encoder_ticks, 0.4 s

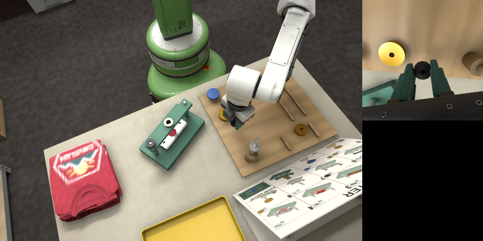R joints -51 65 102 87 -65 -77 25, 786 4 878, 0 0 -100, 92 39 0, 28. Torso joints 550. Base. Camera 1125 -199 1660, -46 4 -89, 28 95 -10
1462,2790,3213,3044,1309,1166,2337,28,550,0,0,2048

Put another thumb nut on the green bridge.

1473,2780,3187,3116,1323,1108,2082,20,551,0,0,2048
